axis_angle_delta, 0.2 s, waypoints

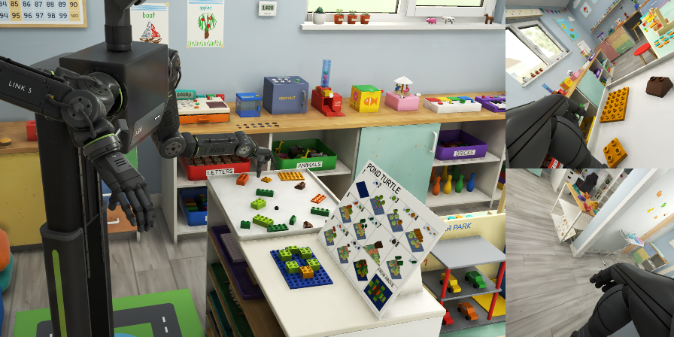R 277 -441 422, -1 0 -100, 92 -39 0, 81, tips 13 -10 103, 18 89 104, 3 90 105, -11 90 102, -24 88 86. L 312 671 60, 14 27 -95, -41 -86 -30, 61, tips 13 10 103, 13 -89 104, 5 -37 63, -8 -33 56, -18 -33 50. Base. Camera 675 -1260 910, -19 90 -40, 97 23 5

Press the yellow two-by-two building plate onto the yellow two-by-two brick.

right position: 0.0 0.0 0.0; thumb: 0.0 0.0 0.0
left position: -0.4 0.7 -0.6; rotation: -0.99 -0.05 0.16 14.1; gripper: 3.1; thumb: 0.0 -2.1 -1.2; index: 0.0 1.9 -1.1; middle: 0.0 0.1 0.0; ring: 0.0 0.0 0.0; little: 0.0 0.0 0.0
base: 0.0 0.0 0.0
